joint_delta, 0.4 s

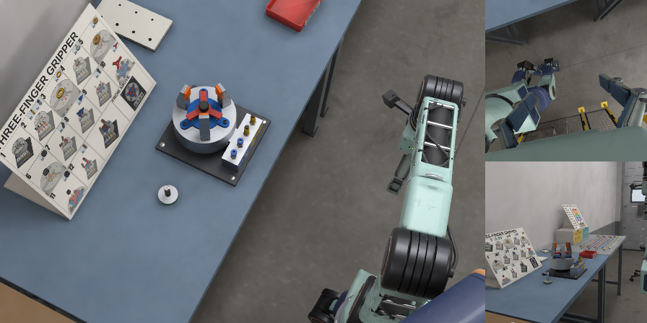R joints 90 -8 13 120 2 68 -78, 109 -314 343, 0 0 -100, 0 -100 0, 138. Torso joints 408. Base. Camera 120 420 1849, 17 -35 -92, -89 -46 1

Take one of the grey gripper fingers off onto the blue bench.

R500501500499500500500500 B513450500
